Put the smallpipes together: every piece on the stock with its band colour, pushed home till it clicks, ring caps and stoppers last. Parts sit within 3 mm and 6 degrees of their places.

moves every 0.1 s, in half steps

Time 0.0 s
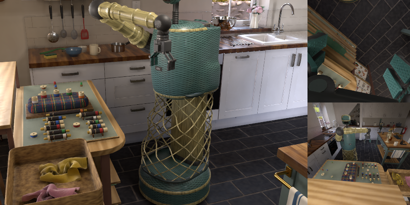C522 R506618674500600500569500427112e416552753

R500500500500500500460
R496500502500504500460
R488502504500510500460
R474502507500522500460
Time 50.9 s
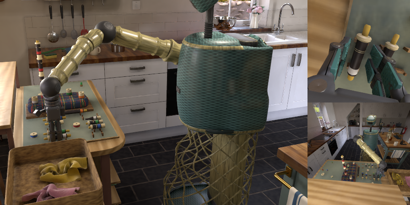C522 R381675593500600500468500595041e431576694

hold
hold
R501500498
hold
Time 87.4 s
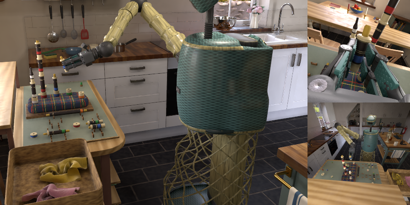C522 R376618696409526469468500595019e473548809

R474478557486500539500e501604579
R450496529488500533500e474582536
R446508503493502524500
R456510490497502515500
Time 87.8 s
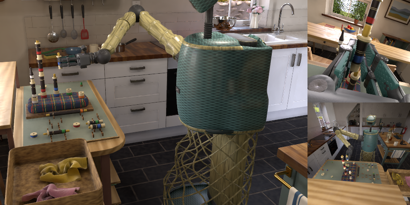C522 R367618702405504468468500595019e470565819

R472504489499500509500
R482504495499500504500
hold
R497502498
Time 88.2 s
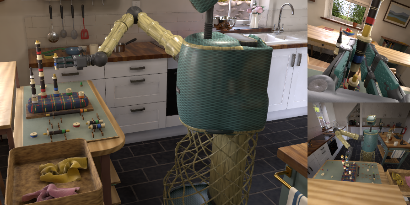C522 R363619701405501468468500595019e466567817

hold
hold
R498502499
R488508504499500502500
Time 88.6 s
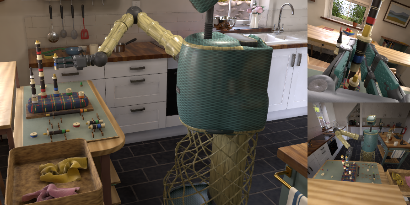C522 R363619701405501468468500595019e465567817

R480516508
R480526508
R486530507
R493524503
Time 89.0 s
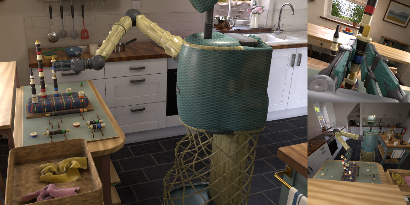C522 R359625703405500468468500595019e463571817

R497518501
R500516500
R501516498
R501520498
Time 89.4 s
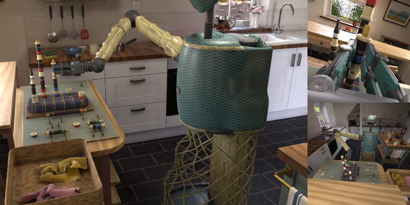C522 R359629703405500468468500595019e462574816

R501522498
R501522498499500497500
R500524500502500494500
R500520500
